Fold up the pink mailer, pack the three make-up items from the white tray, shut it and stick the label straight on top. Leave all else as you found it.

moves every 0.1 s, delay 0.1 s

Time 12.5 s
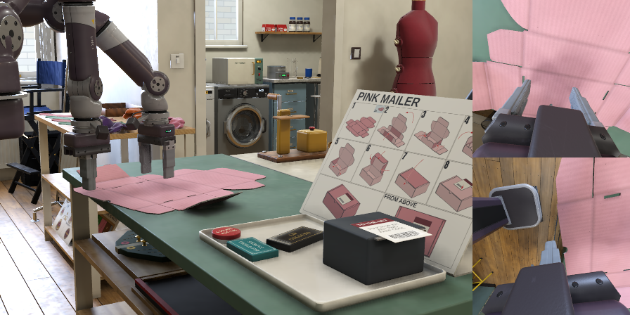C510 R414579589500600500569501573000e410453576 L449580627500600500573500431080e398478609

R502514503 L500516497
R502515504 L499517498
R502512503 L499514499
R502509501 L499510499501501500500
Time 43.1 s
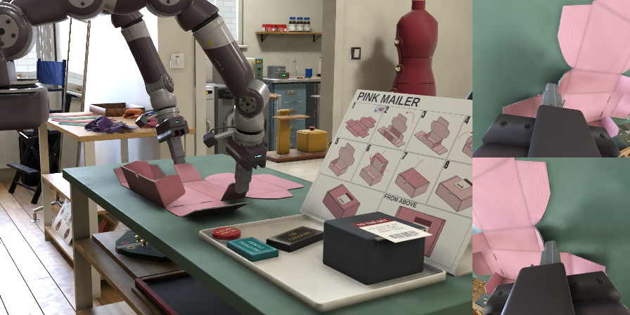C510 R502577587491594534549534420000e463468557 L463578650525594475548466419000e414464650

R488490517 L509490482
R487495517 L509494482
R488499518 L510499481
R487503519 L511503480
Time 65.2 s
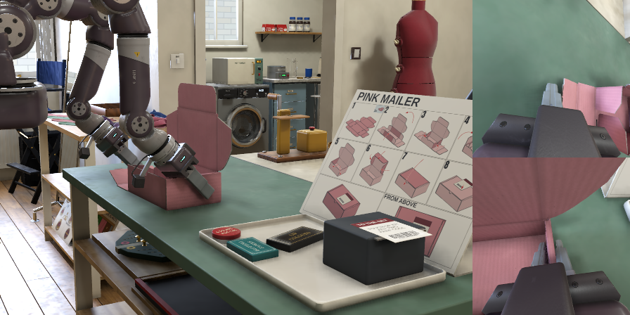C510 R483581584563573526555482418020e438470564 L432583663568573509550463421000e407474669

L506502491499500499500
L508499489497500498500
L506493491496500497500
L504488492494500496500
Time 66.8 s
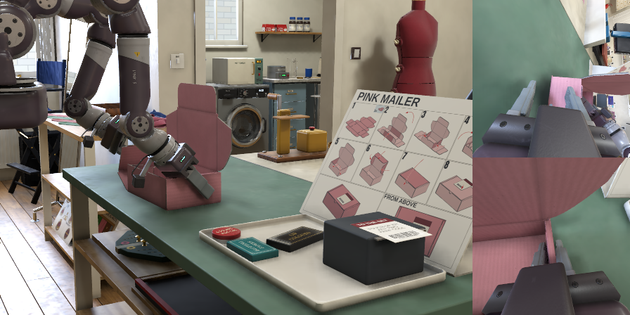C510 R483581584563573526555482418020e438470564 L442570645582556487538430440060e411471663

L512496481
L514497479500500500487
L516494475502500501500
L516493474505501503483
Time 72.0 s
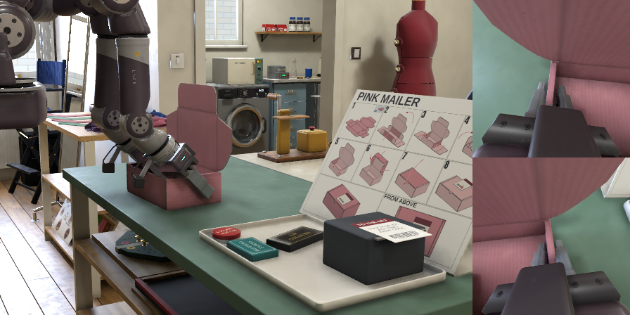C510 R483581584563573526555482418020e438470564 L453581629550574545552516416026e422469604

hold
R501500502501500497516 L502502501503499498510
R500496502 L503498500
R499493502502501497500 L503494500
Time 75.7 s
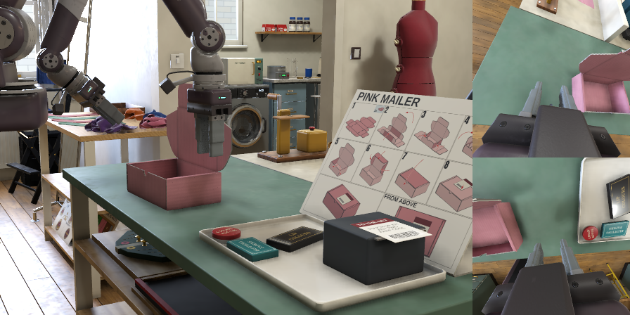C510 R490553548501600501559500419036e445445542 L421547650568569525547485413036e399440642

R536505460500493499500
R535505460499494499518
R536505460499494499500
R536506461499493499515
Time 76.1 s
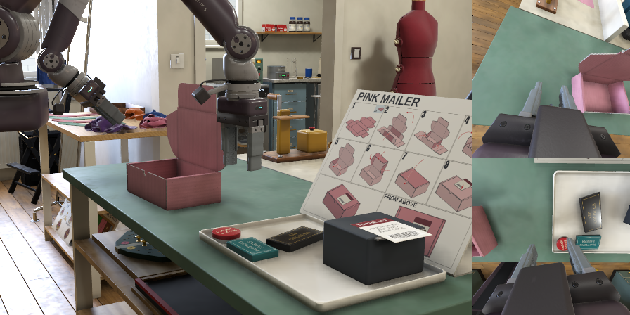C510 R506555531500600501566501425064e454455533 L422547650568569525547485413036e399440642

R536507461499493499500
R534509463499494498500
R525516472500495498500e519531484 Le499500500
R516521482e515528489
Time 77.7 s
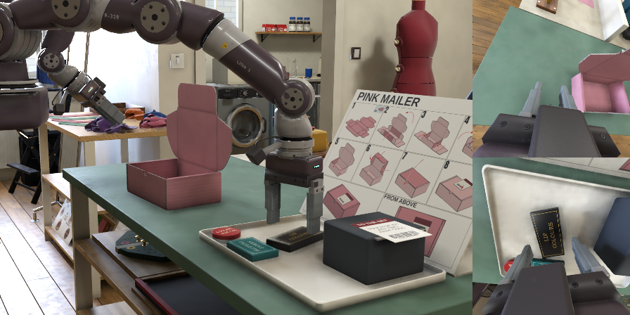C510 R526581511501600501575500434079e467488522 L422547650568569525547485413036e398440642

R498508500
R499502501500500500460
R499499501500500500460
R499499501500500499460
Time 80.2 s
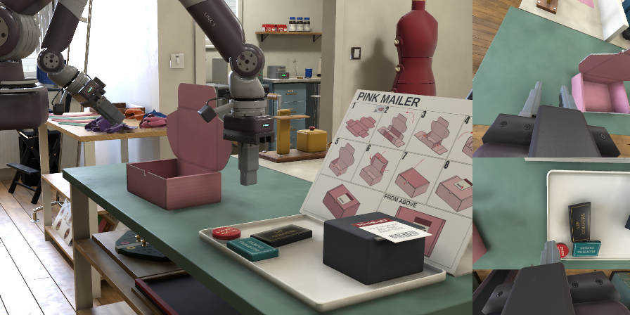C510 R506563533501600500565499424000e456455535 L422547650568569525547485413036e398440642

R522518471500497501540
R526526467500498501540
R524530471500498500539
R517530479
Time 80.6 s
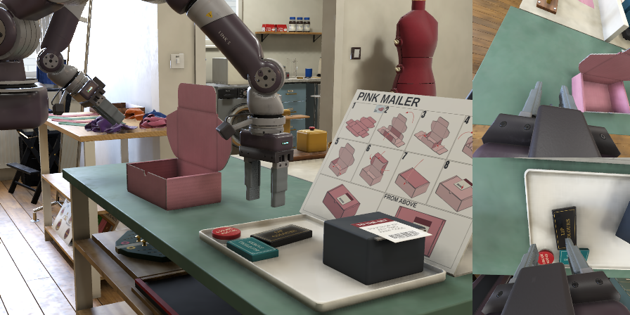C510 R516573521499600501568501427079e464471528 L422547650568569525547485413036e398440642

R510527486
R504522493
R501517497
R500510499
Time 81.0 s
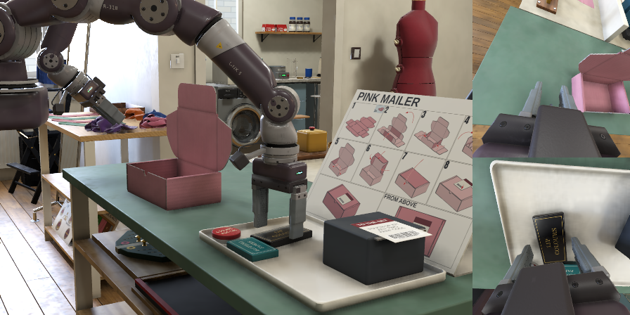C510 R519583517500600501568501427079e466482525 L421547650568569525547485413036e398440642

R500503499499500499460
R499500500499500499460
R498499501500500500460
R498499501500500500460
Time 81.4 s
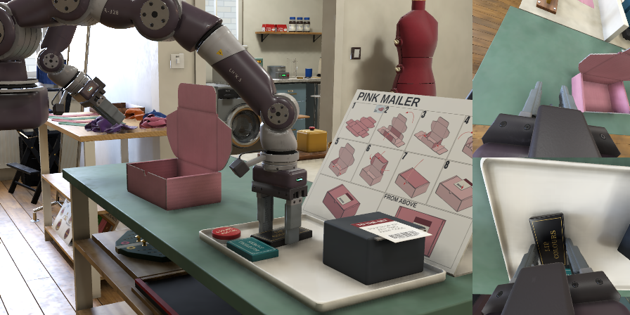C510 R519585516500600500568500427055e466483525 L422547650568569525547485413036e398440642

R499499500500500500490
R499499500500500500490
R499499500500500500490
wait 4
R498477501
R496456504
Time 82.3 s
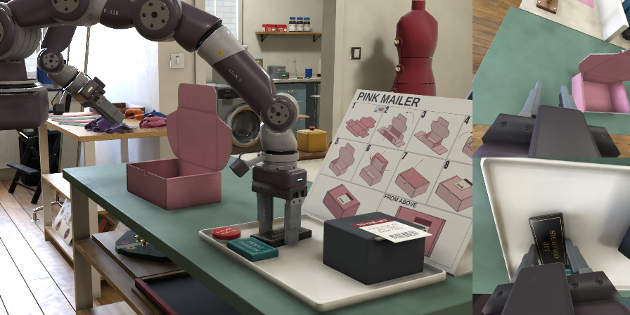C510 R519584516500600500568500427054e466480525 L422547650568569525547485413036e398440642

R488452513500502500500
R478460524500504500500
R470473533500504501500
R466483538501504501500
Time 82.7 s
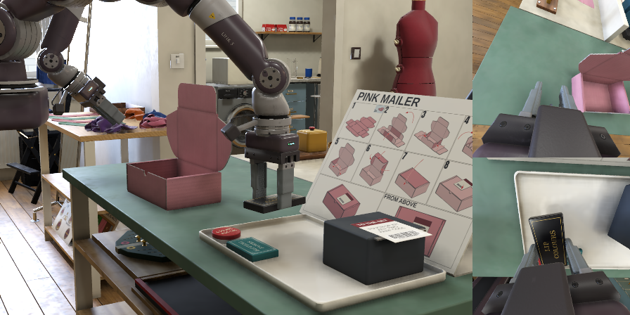C510 R513566523501600499566499424054e460461531 L421547650568569525548485413036e398440642

R464489540501505501500
R464489541500505501500
R464489541500505501500
R465490541501505501500
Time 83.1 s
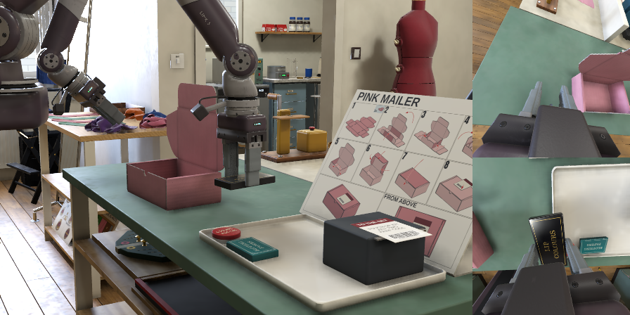C510 R499561540501600499560499420054e452450541 L422547650568569525548485413036e398440642

R466492543501505501500
R468494544501504501500
R470496546
R473498547
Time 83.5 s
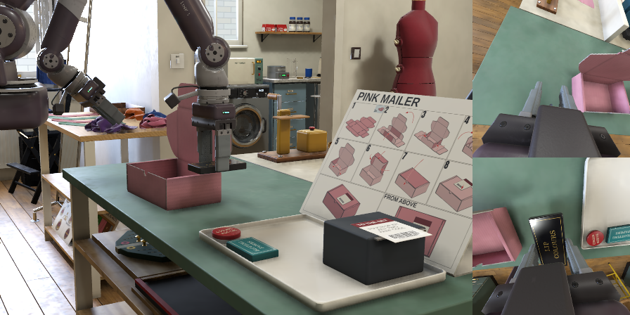C510 R485559558501600499554499416054e445444552 L421547650568569525548485413036e398440642

R473499547
R473499547
R473499547
R475500545
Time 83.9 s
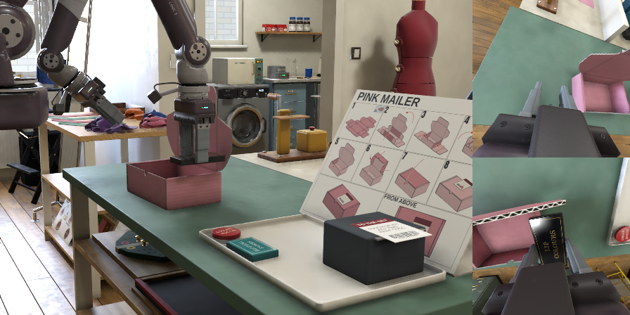C510 R474559578500600499554499416054e439443564 L421547650568569525548485413036e398440642

R479506538
R485511528
R491509515
hold
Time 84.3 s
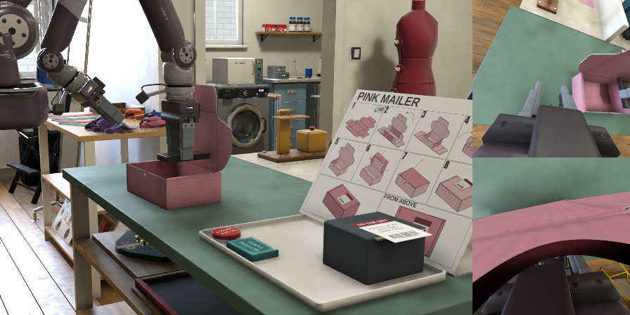C510 R466562593500600499555500416054e436446572 L421547650568569525548485413036e398440642

hold
R499499499500501500500
hold
hold
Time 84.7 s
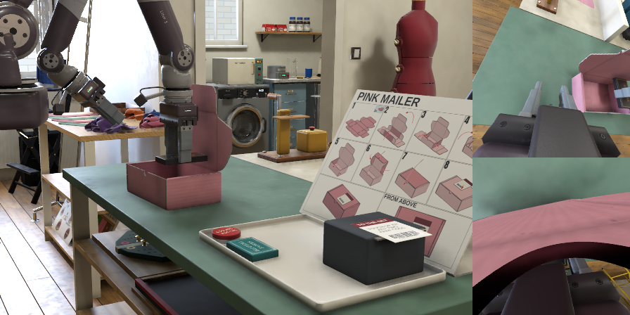C510 R466562593500600500554500416054e436446572 L421547650568569525547485413036e398440642

hold
hold
R500499499
R500498498
hold
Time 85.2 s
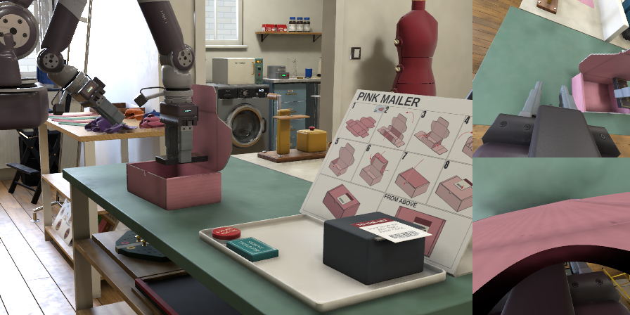C510 R466562593500600500554500416054e437446572 L421547650568569525547485413036e398440642

hold
hold
R499518499500499500500
R499535498
R499538498
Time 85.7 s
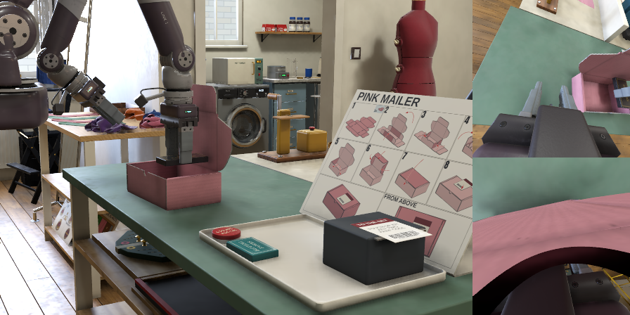C510 R466567593499600499555500416054e440451573 L421547650568569525547485413036e398440642

R499532499
R499525499
R498519499
R498514499
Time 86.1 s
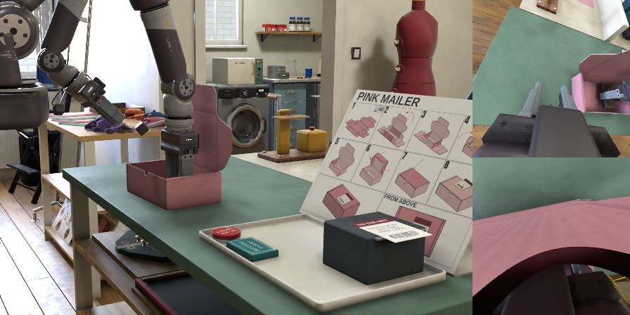C510 R466581593499600500555500416054e443461576 L421547650568569525547485413036e398440642

R499511499
hold
R499501500500499499512
hold
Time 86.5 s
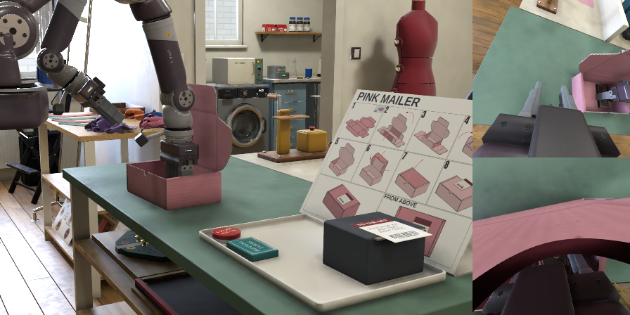C510 R466585592500600500555500416054e444463577 L421547650568569525547485413036e398440642

R499498499500500500500
hold
hold
hold
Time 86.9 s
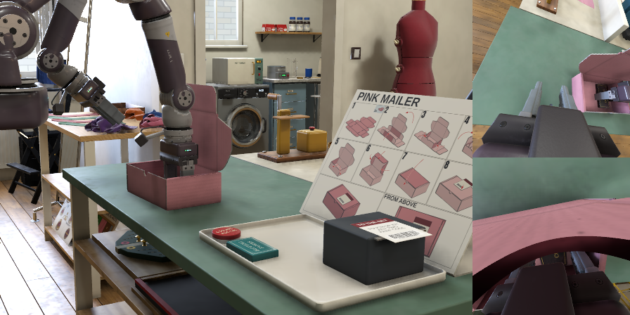C510 R466584592500600500555500417066e444463577 L421547650568569525547485413036e398440642

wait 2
R499476500
R500453499
R502445494
R506450485
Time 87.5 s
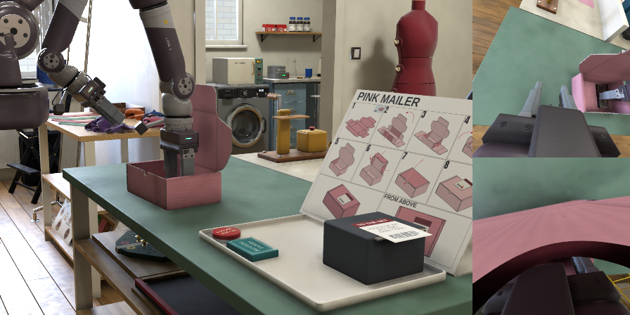C510 R467572592501600500555500417066e439450572 L422547650568569525547485413036e398440642

R515465472
R522482459
R526493452
R527496450500502500500
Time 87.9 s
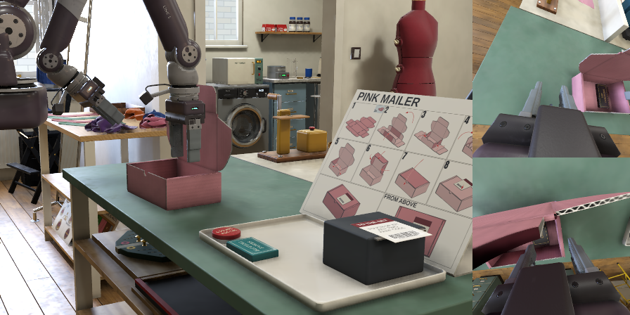C510 R474559579500600500555500417066e441443561 L421547650568569525547485413036e398440642

R526497450499508500500
R525498449499517500500
R524499449499527500500
R523499448499534499500
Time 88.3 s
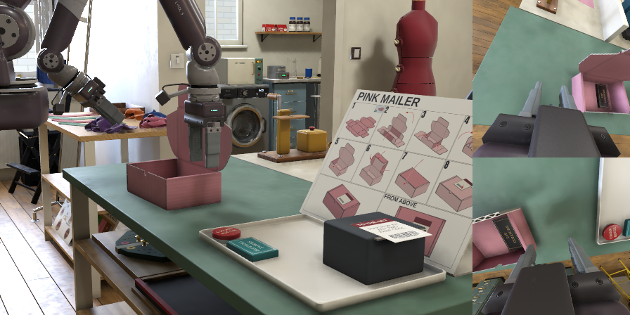C510 R485559558499600501539501408066e447445548 L421547650568569525547485413036e398440642

R521500448499537499500
R519500447499538500500
R518500446499538500500
R518500446499538500500
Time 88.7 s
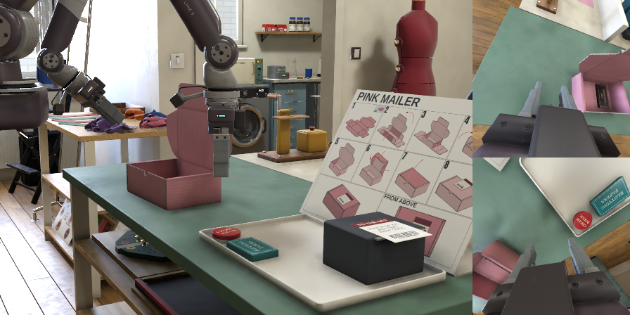C510 R495559536499600501486501401066e451448535 L421547650568569525547485413036e398440642

R518500447499538499500
R518501447499538499500
R517504448499537500500
R516509451499535500500
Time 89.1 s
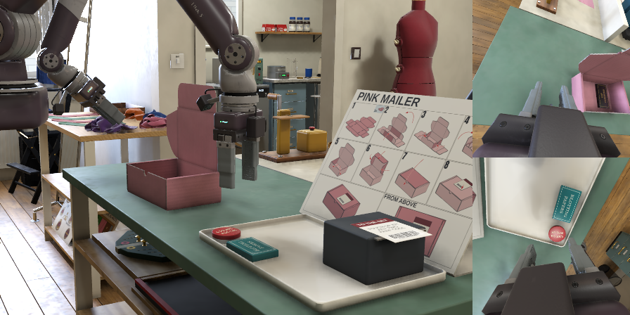C510 R503560513500600501435501424066e455455522 L421547650568569525547485413036e398440642

R511519464499524499500
R506525480499512499500
R502517492
R499505498
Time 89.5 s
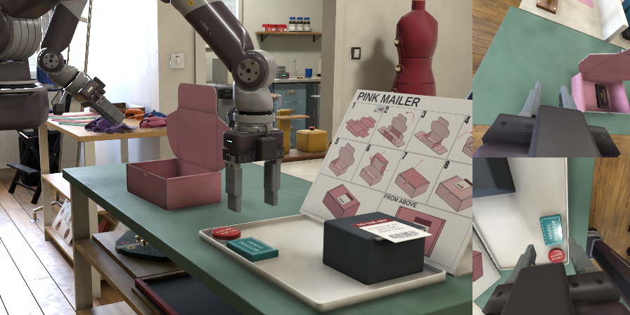C510 R507568500499600501416500446066e458465516 L422547650568569525547485413036e398440642

hold
hold
hold
hold
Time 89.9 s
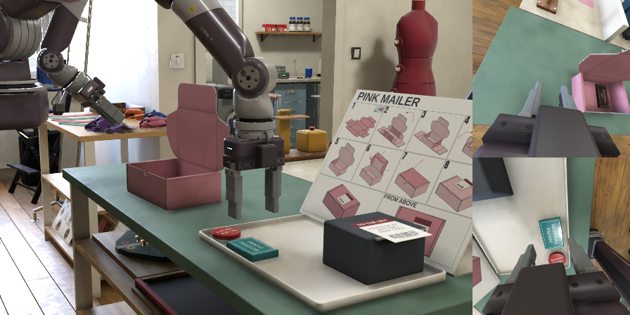C510 R507568500500600500416500446066e458465516 L421547650568569525547485413036e398440642

R500516501500501500500
R500531502500502500500
R499531502500502500500
R499523501
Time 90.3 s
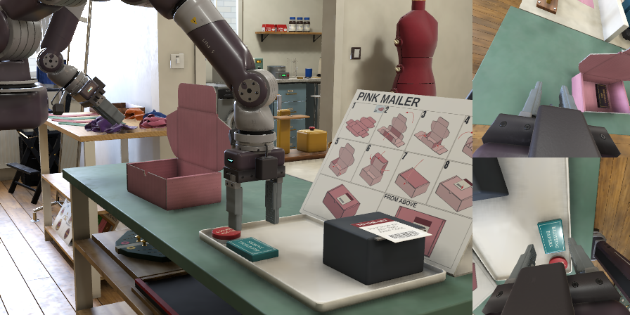C510 R508577500499600500415500448066e461473515 L422547650568569525547485413036e398440642

R499517501
R498511501
R498505500
R499501500499500499460
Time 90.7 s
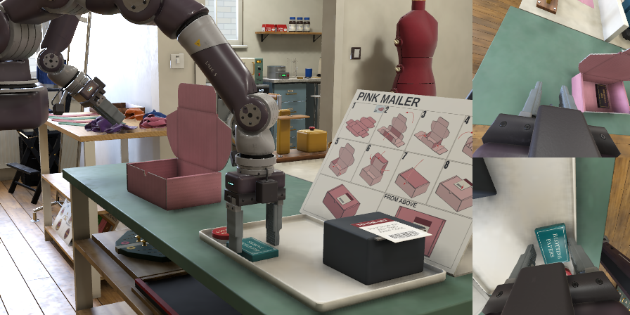C510 R507584500499600500414500448066e461477515 L422547650568569525547485413036e398440642

R499499500499500499460
R499499501500500500460
R499500501500500500490
R499499500500500500490
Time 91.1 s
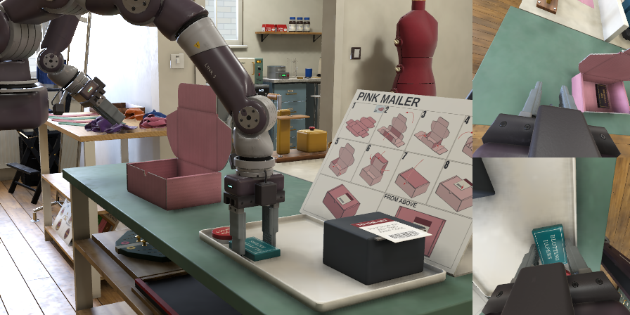C510 R508585500500600500414500448053e461477515 L422547650568569525547485413036e398440642

R499499500500500500490
hold
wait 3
R499476501
R498453503500499500500
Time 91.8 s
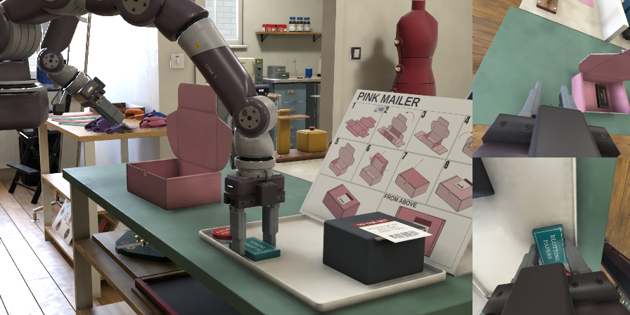C510 R507584500499600500414500448053e461474515 L422547650568569525547485413036e398440642

R494447513500491500500
R489455525500483501500
R484470539500475501500
R481485549500468501500
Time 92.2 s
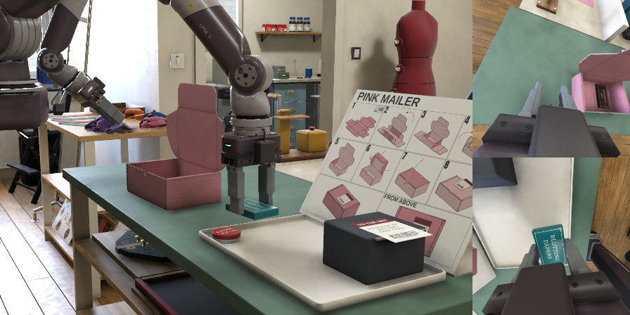C510 R505564507501600499424500434053e456457522 L421547650568569525548485413036e398440642

R480492553501465501500
R480493553501466501500
R479493553501466501500
R478494554501465501500
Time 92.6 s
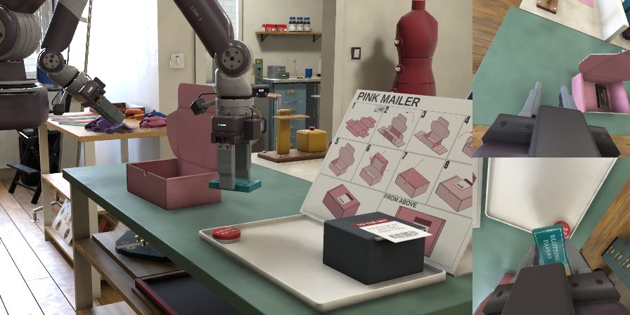C510 R497561530500600499466500406053e452449535 L422547650568569525548485413036e398440642

R478495554501466500500
R477495553500466500500
R475496552500465501500
R473498551501466501500
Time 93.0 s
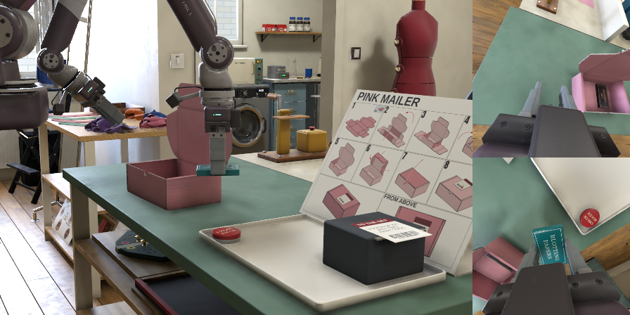C510 R488559552501600499516499401053e446445548 L421547650568569525548485413036e398440642

R471499550501470501500
R470499549501476500500
R469499549501486500500
R470499549
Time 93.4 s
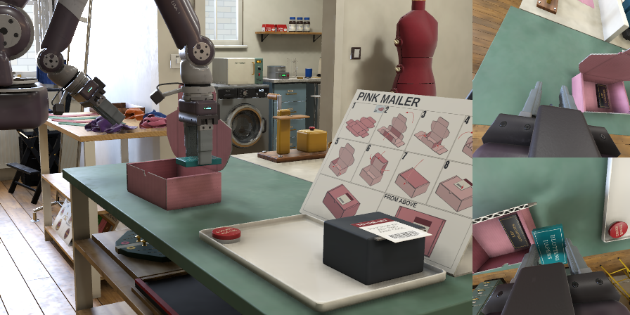C510 R476559573501600499553499415053e440442561 L421547650568569525548485413036e398440642

R470499549501499501500
R470499549
R470499549
R471501547
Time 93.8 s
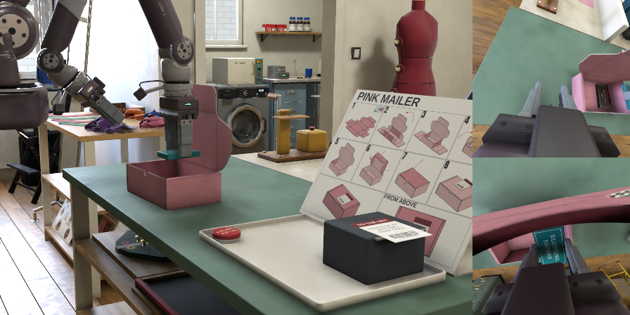C510 R464558594501600499555499416053e433443573 L421547650568569525548485413036e398440642

R476507539
R482512529
R490509515
hold
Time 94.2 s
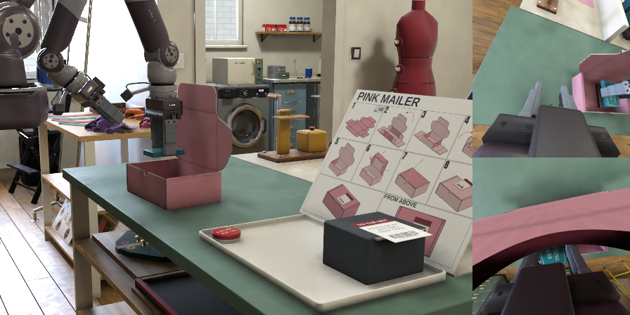C510 R455562609500600499555499416053e429446582 L421547650568569525548485413036e398440642

hold
R499499499
R499502500
R499517501
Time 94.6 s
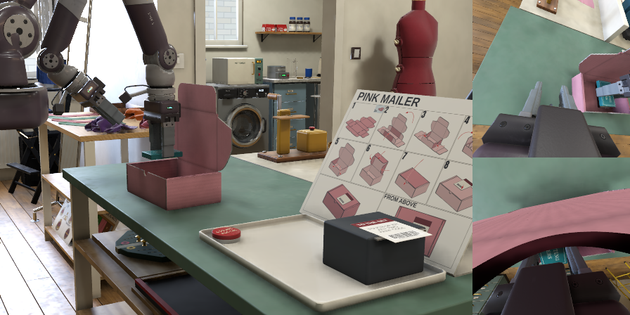C510 R455562610500600500555500416053e429447582 L421547650568569525547485413036e398440642

R499533501
R500537501
R500532500
R499524499
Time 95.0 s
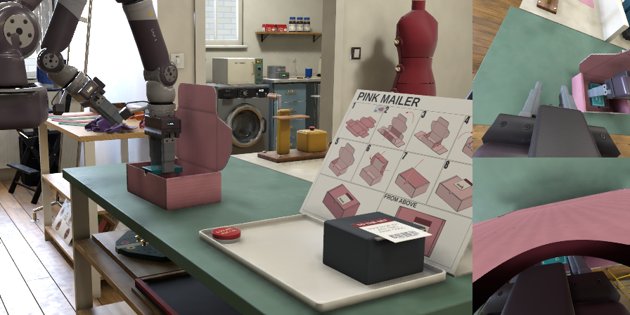C510 R455576610500600499555500416053e433458587 L422547650568569525547485413036e398440642

R499519499
R499515499
R499511499
R499506500
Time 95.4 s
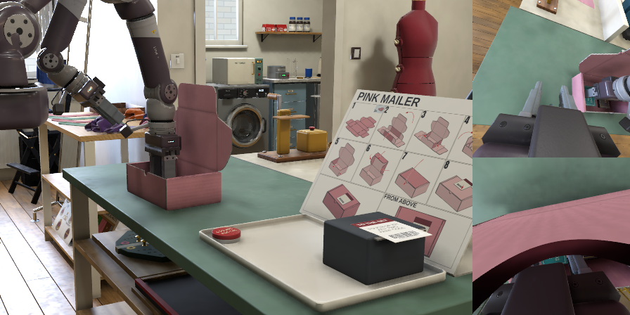C510 R454584610500600500555500416053e435464588 L421547650568569525547485413036e398440642

R500501500500500500512
hold
R499498499
R499498499
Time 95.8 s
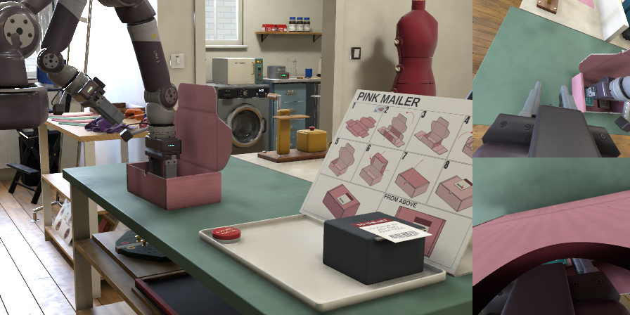C510 R455585610500600500555500416065e435464588 L421547650568569525547485413036e398440642

hold
hold
R500476499
R500452498
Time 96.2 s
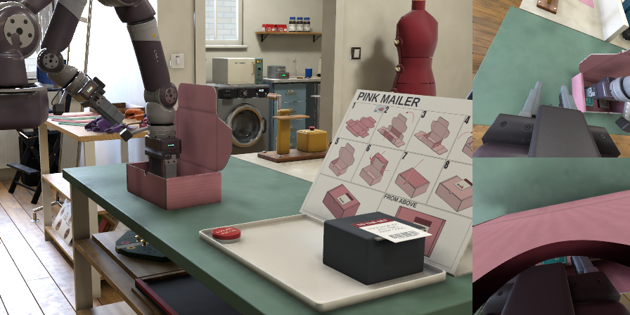C510 R455581610500600500555500416065e434461587 L422547650568569525547485413036e398440642

R502445493
R506450485
R516466472
R524482459
